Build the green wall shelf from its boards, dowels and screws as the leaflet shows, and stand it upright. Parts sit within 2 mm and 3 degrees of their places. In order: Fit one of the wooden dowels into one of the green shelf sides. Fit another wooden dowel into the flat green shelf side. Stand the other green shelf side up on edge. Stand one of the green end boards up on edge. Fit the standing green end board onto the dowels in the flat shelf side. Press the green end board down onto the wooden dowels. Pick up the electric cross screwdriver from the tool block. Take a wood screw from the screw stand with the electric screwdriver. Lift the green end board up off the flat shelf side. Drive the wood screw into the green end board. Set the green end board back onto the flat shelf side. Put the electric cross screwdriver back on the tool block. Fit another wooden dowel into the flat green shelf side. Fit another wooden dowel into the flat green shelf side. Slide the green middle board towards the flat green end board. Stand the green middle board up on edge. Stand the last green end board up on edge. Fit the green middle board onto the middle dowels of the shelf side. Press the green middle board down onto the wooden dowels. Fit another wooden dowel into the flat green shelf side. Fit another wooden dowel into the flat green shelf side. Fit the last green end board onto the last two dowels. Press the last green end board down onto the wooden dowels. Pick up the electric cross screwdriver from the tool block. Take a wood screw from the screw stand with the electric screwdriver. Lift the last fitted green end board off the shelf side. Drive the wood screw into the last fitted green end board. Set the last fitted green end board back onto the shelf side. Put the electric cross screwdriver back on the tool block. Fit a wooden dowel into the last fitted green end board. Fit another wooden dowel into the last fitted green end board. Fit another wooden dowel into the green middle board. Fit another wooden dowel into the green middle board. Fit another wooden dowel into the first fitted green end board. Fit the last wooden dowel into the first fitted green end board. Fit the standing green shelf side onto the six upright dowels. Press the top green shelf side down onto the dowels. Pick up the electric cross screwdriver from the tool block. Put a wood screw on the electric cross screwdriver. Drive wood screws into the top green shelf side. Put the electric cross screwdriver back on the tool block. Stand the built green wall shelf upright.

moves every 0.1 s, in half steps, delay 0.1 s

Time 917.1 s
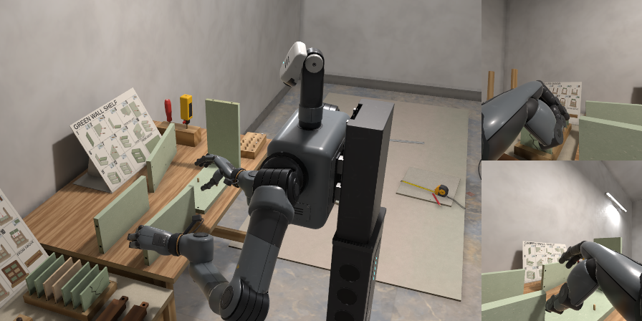C529 R464724633424560524480442579066t517504624i527587625m506587625r484588621e566731665 L420737565439554558577557529000t523456581i523453624m506456575r487460567e498708462

R421466471493480480500t500504500i500496500m500495500r500495500e423508485
R401476474493478478500t500503500i500497500r500497500e409500486
R393480474495476476500t500499500i500500499m500499500r500497500e407494486
R395482476493474476500t501515498i499492499m500496499e409486484
R401484478493474478500t500501500i500499500m500499500e417480487
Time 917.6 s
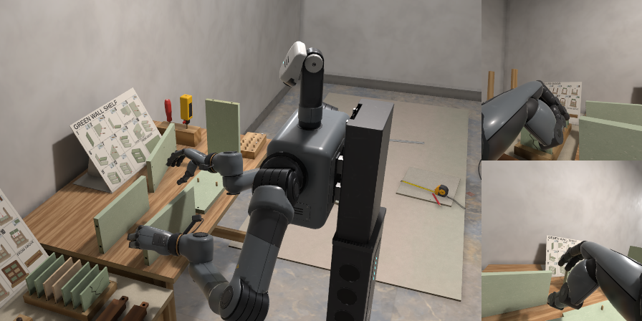C529 R439718626435575505453454575054t517511624i527582624m506583624r484583621e543731661 L420737565439554558577556529000t523456581i523453624m506456575r487460567e498708462

R407490484493476478500t500511499i499493500m500496500e424476491
R412498490493476476500t499495500i500503500m500501500e434472495
R418506495493474476500m500501500e442470496
R428512501491474476500t500494500i500504500e452470502
R434518505491474474500
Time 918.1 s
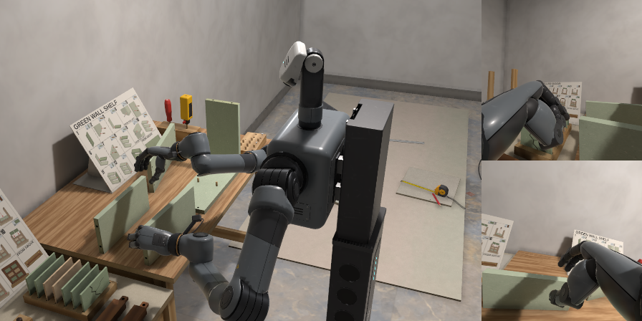C529 R417719622454588486428472563052t517513623i527581624m506582624r484583621e525723660 L420737565439554558577556529000t523456581i523453624m506456575r487460567e498708462

R438524510493474474500
R445530514493474476500
R451532516493476476500
R457528516493478478500
R464522511493482484500
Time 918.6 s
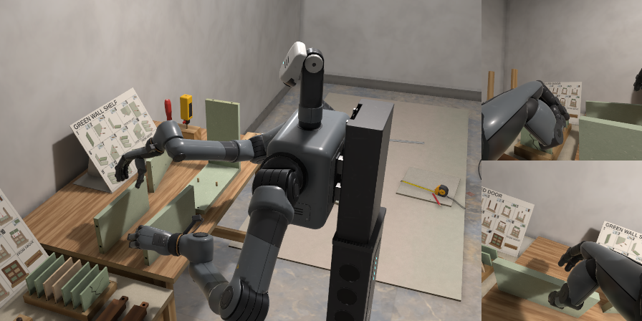C529 R404727624480594472411494545053t517512623i527582624m506582624r484583621e515714660 L420737565439554558577556529000t523456581i523453624m506456575r487460567e498708462

R474516509496488488500
R486508507
hold
R500500502500500500500
hold
hold
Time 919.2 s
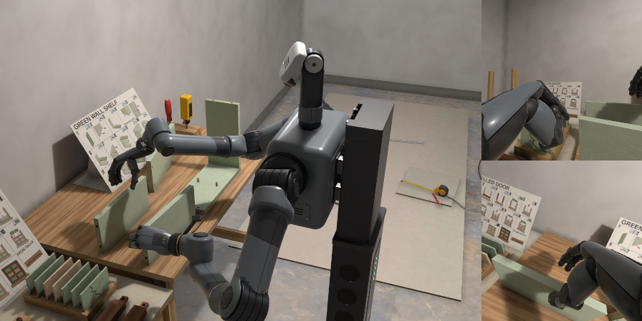C529 R400729625487594469408500539053t517512623i527582624m506582624r484583621e511712659 L420737565439554558577556529000t523456581i523453624m506456575r487460567e498708462

R502516496
R502532492
R499544486
R495548482500498500500
R493552482e504510490
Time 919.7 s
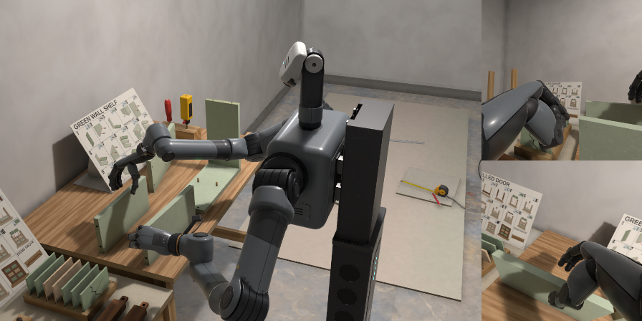C529 R400736623487594468408500539053t517512623i527582624m506582624r484583621e513714657 L420737565439554558577556529000t523456581i523453624m506456575r487460567e498708462

R493550484e504508490
R495544486
R496534488
R498520494
hold
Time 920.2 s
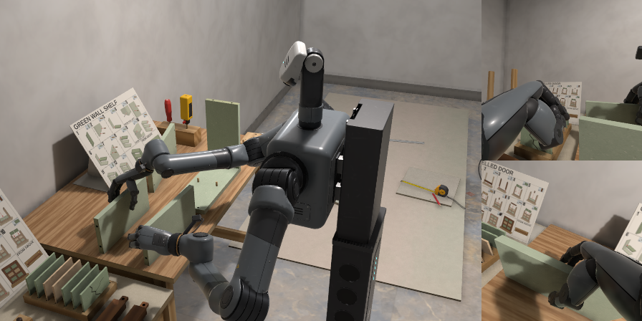C529 R398747619487594468408500538053t517512623i527582624m506582624r484583621e513716654 L420737565439554558577556529000t523456581i523453624m506456575r487460567e498708462

hold
Rt500504500i500497500m500498500r500497500
Rt500506500i499495500m500495500r500495500
hold
Rt500504500i500495500m500495500r500495500
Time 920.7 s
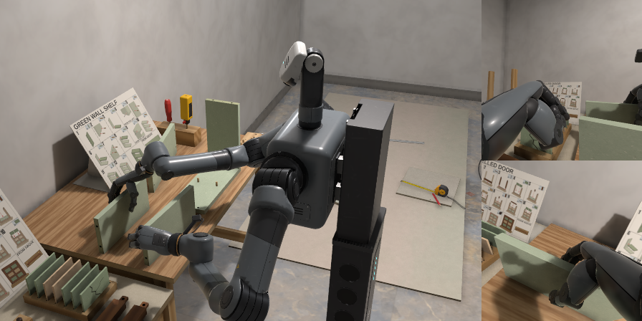C529 R398747619487594468408500539045t517516623i526578624m506578624r485579621e513716654 L420737565439554558577556529000t523456581i523453624m506456575r487460567e498708462

Rt500503500i500496500m500495500r500495500
Rt500503500i500496500m500495500r500495500
Rt500503500i500496500m500495500r500495500
Rt500503500i500496500m500496500r500494500
Rt500504500i500496500m500496500r500494500
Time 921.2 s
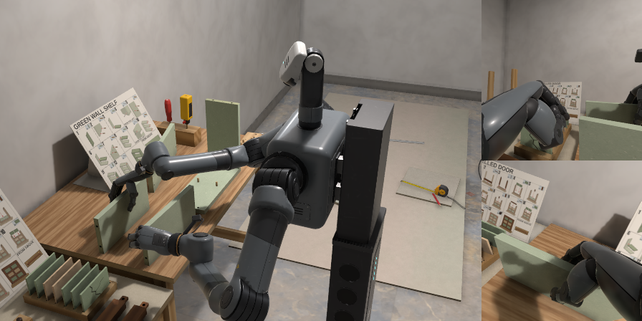C529 R398747619487594468408500539034t517521623i526572624m506571624r485571621e513716654 L420737565439554558577556529000t523456581i523453624m506456575r487460567e498708462

Ri500496500m500496500r501494500
Rt500504500i500496500m500496500r501494500
Rt500504500i500496500m500496500r501494500
Rt500504500i500496500m500496500r501494500
Rt500504500i500496500m500496500r501494500
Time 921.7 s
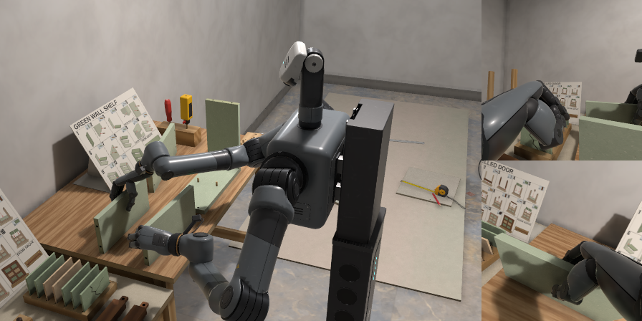C529 R398747619487594468408500539023t517526623i525566624m506565624r486562622e513716654 L420737565439554558577556529000t523456581i523453624m506456575r487460567e498708462

Rt500504500i500496500m500495500r500500499
Rt500504500i500496500m500495500
Rt500499500i500496500m500495500
Ri500496500m500501500
Ri500496500m500501500
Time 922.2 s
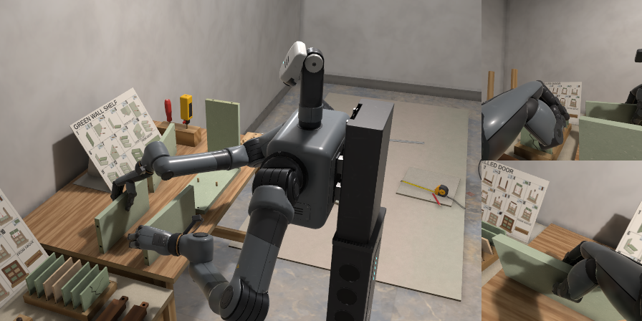C529 R398747619487594468408500538017t517527624i525560625m506560625r486562621e513716654 L420737565439554558577556529000t523456581i523453624m506456575r487460567e498708462

Ri500495500
Rt501513497i500495498m500496499
Rt504535486i499483492m500489495r500496499
Rt508552470i498473485m500483492r500494498
Rt509552466i497468481m500482491r501493498
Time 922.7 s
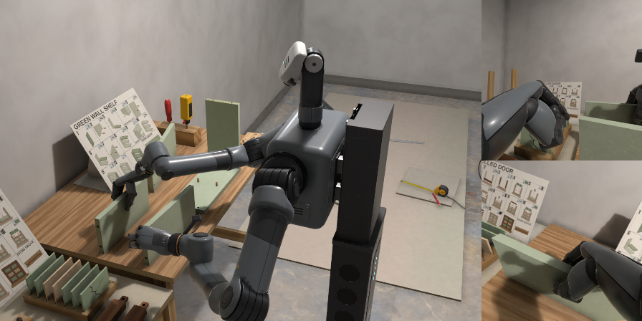C529 R398747619487594468408500539011t517531623i525559624m506560624r486560620e513716654 L420737565439554558577556529000t523456581i523453624m506456575r487460567e498708462

Ri497467480m500481490r500494498
hold
Rr501493498
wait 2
R502476498
R502450498
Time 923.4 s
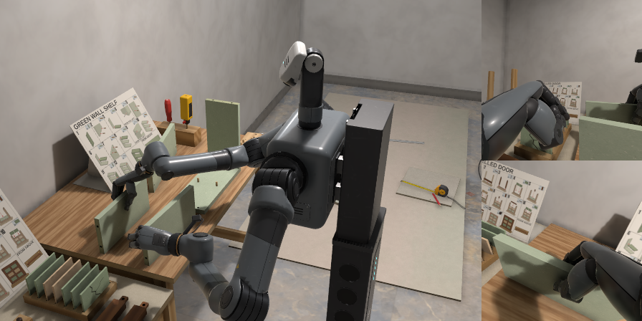C529 R399746619487594468408500539011t517532623i525559624m506560624r486560620e513716654 L420737565439554558577556529000t523456581i523453624m506456575r487460567e498708462

R500426500500500502500
R502420502504498502500
R504436506514490505500
R506462508522482509500
R506476510526478511500
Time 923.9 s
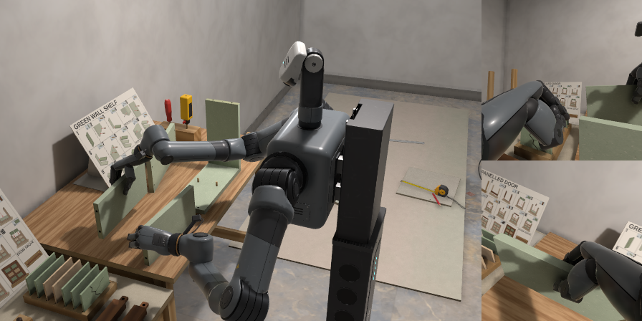C529 R399731621485596477405493532011t517532623i525559624m506560624r486560620e511712658 L420737565439554558577556529000t523456581i523453624m506456575r487460567e498708462

R506478512527478513500
R508480512529478513500
R510482510529478513500i497466480r501492497e511486530
R510480512529478513500
R508480512529478513500
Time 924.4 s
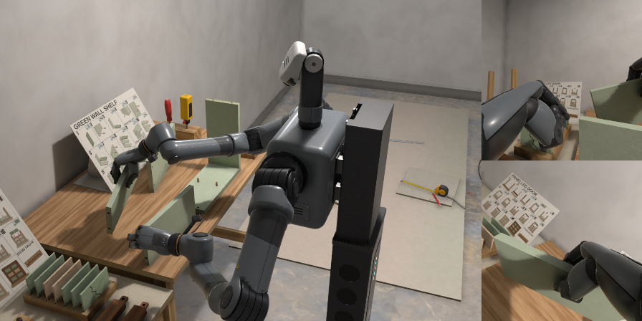C529 R401727624477597499403477508011t517532623i525559624m506559624r486559620e513708665 L420737565439554558577556529000t523456581i523453624m506456575r487460567e498708462

R508480512529478513500
R510482510529478513500
R510482512529478513500
R510482512528478511500
R508482512528478511500
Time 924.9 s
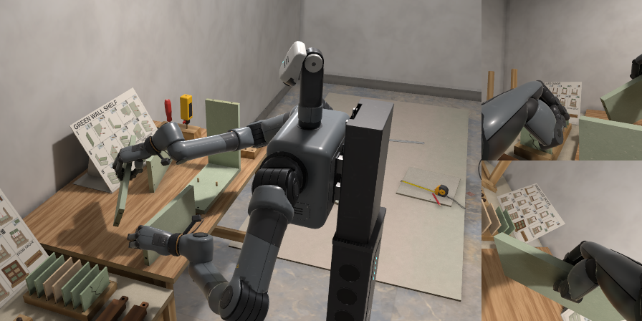C529 R403722628464591519407468480011t517532623i525559624m506559624r486559620e517705671 L420737565439554558577556529000t523456581i523453624m506456575r487460567e498708462

R508482512529478513500
R510484512529478513500
R511482514529478513500
R511482514529478513500
R511484514529478513500
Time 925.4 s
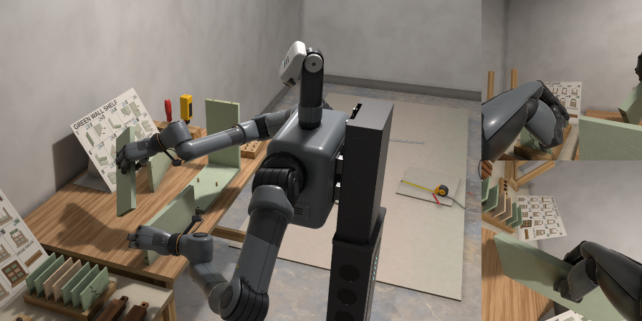C529 R404718632449579533418467453011t517532623i525559624m506559624r486559620e522701678 L420737565439554558577556529000t523456581i523453624m506456575r487460567e498708462

R510484512529478513500
R510484512529478513500
R511484514529478513500
R511484516528478511500
R511484514528478511500
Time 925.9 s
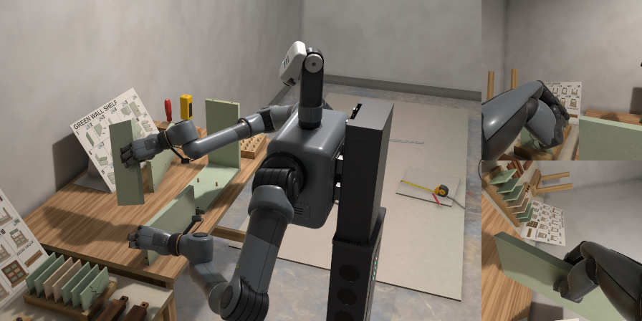C529 R407714636433563540434475429011t517532623i525559624m506559624r486559620e528696684 L420737565439554558577556529000t523456581i523453624m506456575r487460567e498708462

R509484514529478513500
R509484516529478513500
R511484516529478513500
R513484516529480513500
R517488519527480513500
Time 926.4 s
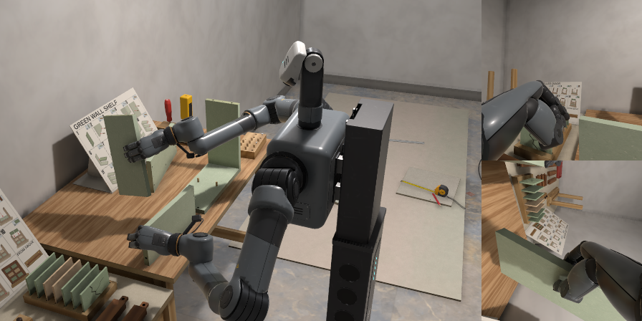C529 R409710640419544539452490413011t517532623i525559624m506559624r486559620e534690689 L420737565439554558577556529000t523456581i523453624m506456575r487460567e498708462

R531492529520484509500
R550498540514490505500
R570504549508494504500
R586510557
R592512560
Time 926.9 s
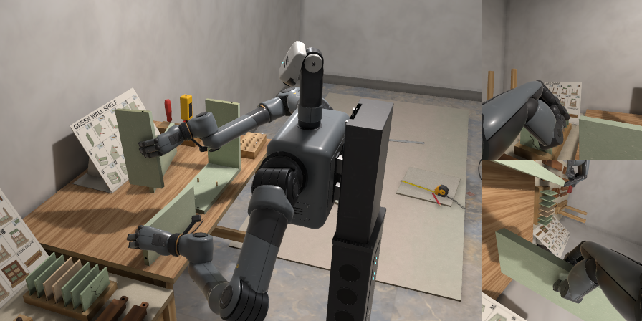C529 R424710651413535536461498408011t517532623i525559624m506559624r486559620e553685695 L420737565439554558577556529000t523456581i523453624m506456575r487460567e498708462

R593512560
R591514560
R586514559
R584514557500500500500
R584514557
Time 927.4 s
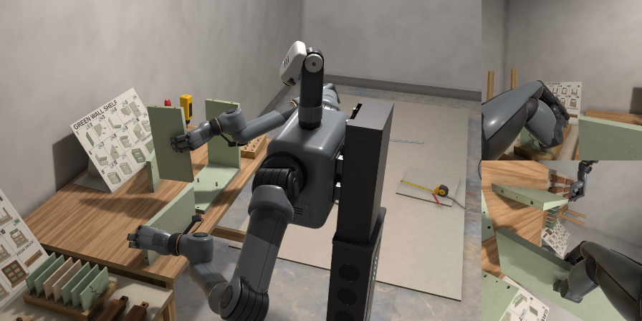C529 R448714666413535535462498408011t517532623i525559624m506559624r486559620e582682693 L420737565439554558577556529000t523456581i523453624m506456575r487460567e498708462

R586514559
R589512560
R582512557
R572514551
R549520536
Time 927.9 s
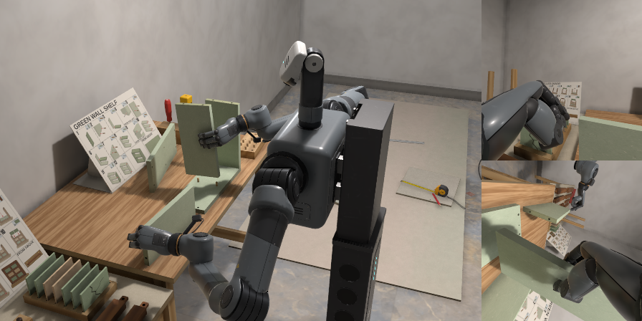C529 R470717680413535535462498408011t517532623i525559624m506559624r486559620e606681682 L420737565439554558577556529000t523456581i523453624m506456575r487460567e498708462

R525528521
R508522510
hold
R502500500
hold
